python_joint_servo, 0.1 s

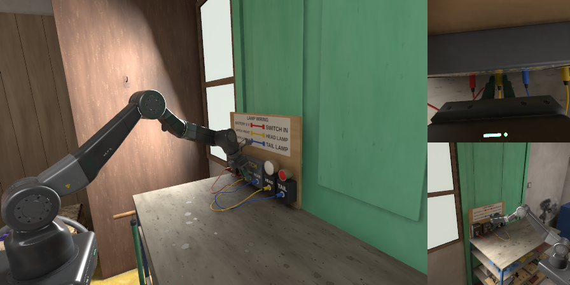R joints -24 64 47 -11 45 24, 813 221 68, 43 5 -90, 10 -99 0, 16. Torso joints 484. Base. Camera 353 -707 450, 31 93 -20, 94 -33 -7
arm.servo_j([-0.412, 1.123, 0.822, -0.193, 0.779, 0.415])
arm.gripper.move(0.016)
torso.move(0.484)
base.move(0.000, 0.000, 0.000)

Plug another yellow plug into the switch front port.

arm.servo_j([-0.413, 1.120, 0.826, -0.195, 0.777, 0.417])
arm.gripper.move(0.034)
